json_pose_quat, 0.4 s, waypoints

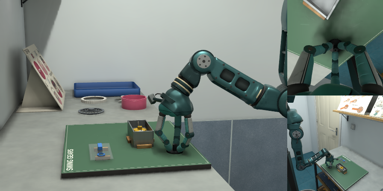R 356 121 35, 1 1 -100, -74 -67 -1, 17, tips 0 -17 153, 15 9 152, -15 8 152. Base. Camera 8 1067 373, 42 -89 -19, -90 -43 0
{"arm": {"position": [0.356, 0.121, 0.035], "rotation": [0.005, -0.914, 0.406, -0.003], "gripper": 0.017, "thumb": [0.000, -0.017, 0.153], "index": [0.015, 0.009, 0.152], "middle": [-0.015, 0.008, 0.152]}, "base": [0.000, 0.000, 0.000]}

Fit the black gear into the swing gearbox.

{"arm": {"position": [0.356, 0.121, 0.031], "rotation": [0.003, -0.914, 0.406, -0.001], "gripper": 0.000, "thumb": [0.000, -0.006, 0.151], "index": [0.006, 0.003, 0.150], "middle": [-0.006, 0.003, 0.150]}}
